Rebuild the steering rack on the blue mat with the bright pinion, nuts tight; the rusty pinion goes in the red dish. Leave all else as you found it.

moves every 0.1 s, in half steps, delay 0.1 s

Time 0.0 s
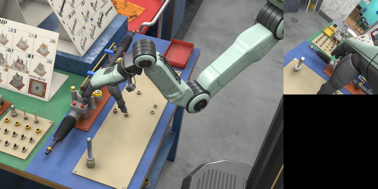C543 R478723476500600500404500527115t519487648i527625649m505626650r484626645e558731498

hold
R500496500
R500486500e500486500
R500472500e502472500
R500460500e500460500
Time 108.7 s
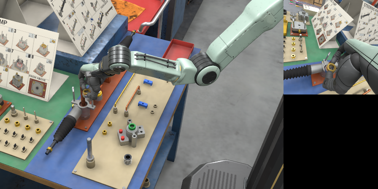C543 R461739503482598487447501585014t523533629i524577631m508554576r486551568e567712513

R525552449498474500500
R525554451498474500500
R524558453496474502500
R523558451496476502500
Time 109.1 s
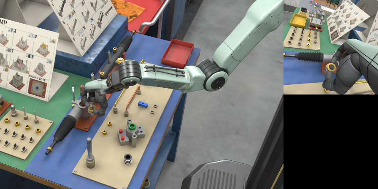C543 R466750491485597482431502572014t523533629i524577631m508554576r486551568e576718513

R524560453496476500500
R524564455496476500500
R520574459498480502500
R514582469498484502500
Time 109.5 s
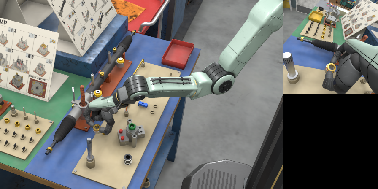C543 R471764480488597477418503558014t523533629i524577631m508554576r486551568e583722514

R509574483
R504556496498496500500
R500528500
R500508502
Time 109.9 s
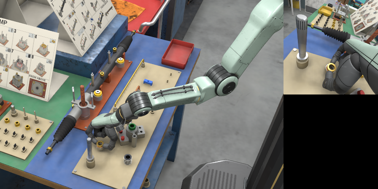C543 R473779476489596476414503551014t523533629i524577631m508554576r486551568e585724514

Rt500503498i501494497
Rt499501499i500496498m500500501
Ri500497499
R500502500t500501500i500499500
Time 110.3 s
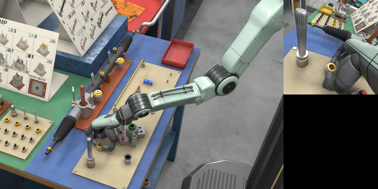C543 R473780476489596476414503551014t523533629i524577631m508554576r486551568e586724514

Rt501500500i500501500m500500499
R500504500t500499500m500500499
Ri500502500
Rt499498500
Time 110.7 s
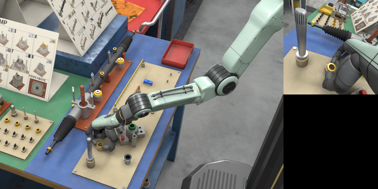C543 R473781476489596476414503551014t524532629i523578630m508554576r486551568e586724514

Rt500496500i500504500
Rt499492500i499507500m500499504r500499503
Rt500495500m500499507r500498507
Rt499499500m500501508r500497508
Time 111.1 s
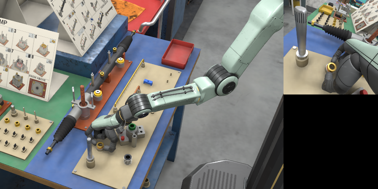C543 R473781476489596476414503551021t523528629i523582631m508553576r486551568e586724514

R500494500m500500507r500498508
R500470500m500500507
R498446502r500500503
R495436512502500500500m500500503
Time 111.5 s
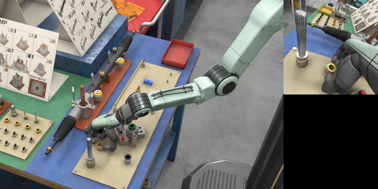C543 R473778476489596476414503551024t522526629i522586631m508553586r487548578e586724514

R487434527506498498500r500500501
R478434541508494498500m500500501
R473434551510494495500
R471432556510494495500
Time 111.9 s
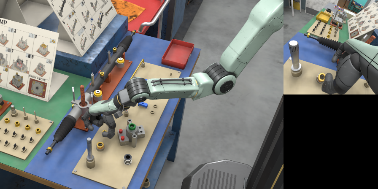C543 R471764481490597479413502549024t522527629i522586631m508553589r487548579e583723515

R469430558510492495500
R471434560512492495500
R469436562512492497500
R467442562512492497500
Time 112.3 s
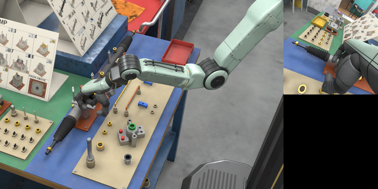C543 R464749494495599486411501545024t522527629i522586631m508553589r487548579e575718518

R467446564512492495500
R467450568512494495500
R467456566512494495500
R473470553510494495500
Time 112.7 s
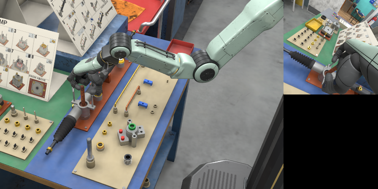C543 R458737509498600494408500539024t522527629i522586631m508553589r487548579e566713521

R480490541508494498500
R491528522
R496556506
R500562500
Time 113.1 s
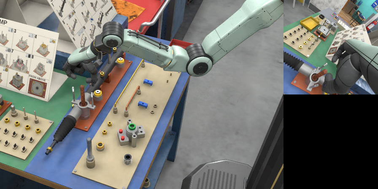C543 R453735519501600500407501536024t522527629i522586631m508553589r487548579e562710524

R500550500
R500528500
hold
R502500500
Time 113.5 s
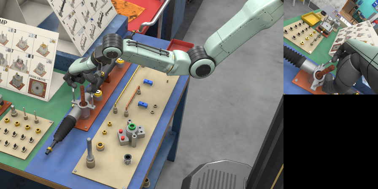C543 R453746519501600500407501536024t522527629i522586631m508553589r487548579e564712525

hold
Rt500502500i500498500
Rt500505499i500495500
hold
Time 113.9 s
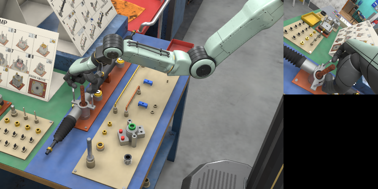C543 R453746519500600500407500536023t522527629i522586631m508553589r487548579e565712525

Ri501495500
Rt500502500i501495500
Ri501495500
Rt500502500i500495500
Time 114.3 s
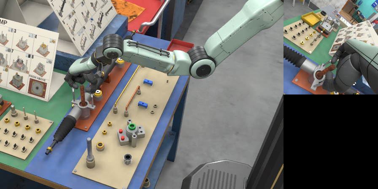C543 R453746519500600500407500536015t522532628i523579631m508553589r487548579e565712525

Rt500503500i500495500
Rt500504500i500495500
Rt500504500i501495500
Rt500504500i501495500
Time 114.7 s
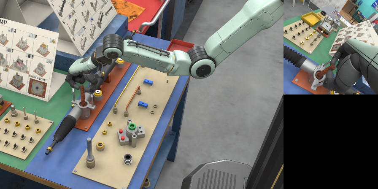C543 R453746519500600500407500536009t522535629i524573631m508553589r487548579e565712525

Rt500503500i501495500
Rt500501500i500499500
Rt500501499i500497498m500500499r500500499
Rt501505497i501494496m500500496r500500497
Rt501508496i501492495r500500496
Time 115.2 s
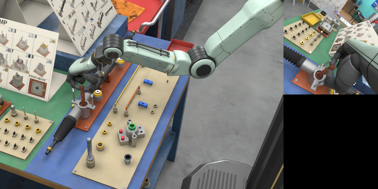C543 R453746519500600500407500536004t522538629i524569631m508553589r487548579e565712525

R500496500m500500496
R500484500t501509497i502491496m500500496r500500497
R500466498m500500496r500500497
R500446498m500500496r500500497
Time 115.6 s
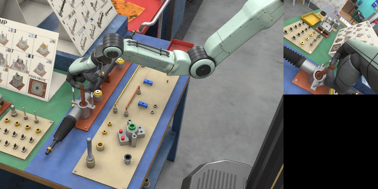C543 R453744519500600500407500536003t522539628i525569631m508553583r487548575e565712525

R500434500m500500496r500501497
R500440500r500501497
R502456500m500500497r500501497
R500476500m500501497r500501497
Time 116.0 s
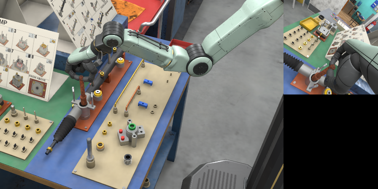C543 R453732518500600500407500536003t522539628i525568631m508553579r487549571e561709524

hold
hold
Rm500500499r500502499
R504496504
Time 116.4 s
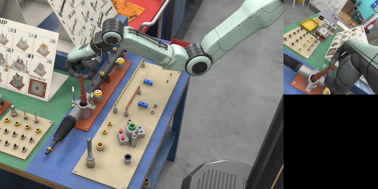C543 R453731518500600500407500536003t522539628i525568631m508554576r487550568e560708524

R521492523
R540488546
R555486565
R566486577500500500500
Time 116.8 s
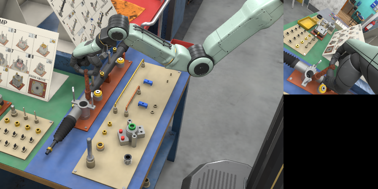C543 R459729525500600500407500536003t522539629i525568631m508554576r487552568e563711527

R570490582
R570496582
R570500582
R570504582502500500500
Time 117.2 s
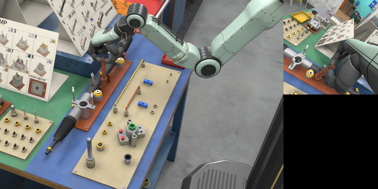C543 R474728542499600500407499536003t522539629i525568631m508554576r487552568e574719534

R570504582
R570504580
R570504580
R570506582
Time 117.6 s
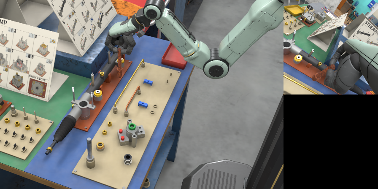C543 R490729560499600501407498536003t522539629i525568631m508554576r487552568e585725541

R570506582
R570506580
R568504581
R568504581502500500500
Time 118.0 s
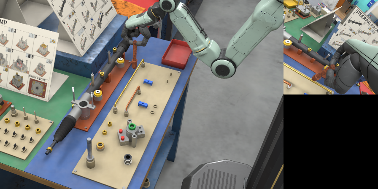C543 R506731578499600500407499536003t522539628i525568631m508554576r487552568e596729547

R570504580
R570504580
R568506581
R568504581
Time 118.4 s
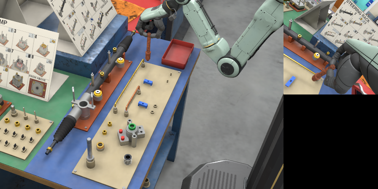C543 R521732595498600501406498535003t522539628i525568631m508554576r487552568e604731551

R570504580
R570504580
R568504579
R568504579502500500500
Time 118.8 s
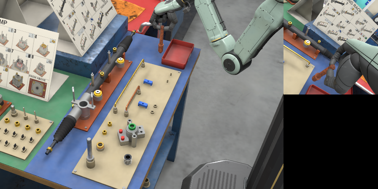C543 R537733613498600501406498535003t522539628i525568631m508554576r487552568e610732556

R568506581
R570504580
R570504580
R568504579
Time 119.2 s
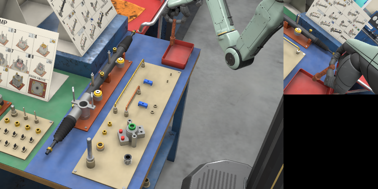C543 R552734631498600502406497535003t522539628i525568631m508554576r487552568e614731562

R562504573
R553508563
R534520540
R515528515
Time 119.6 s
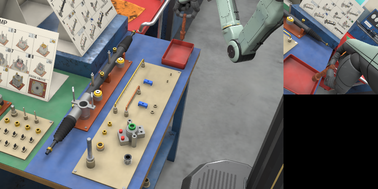C543 R565737646498600501406497535003t522539628i525568631m508554576r487552568e618729571

R504518502
R500504498
hold
R500498498502500500500
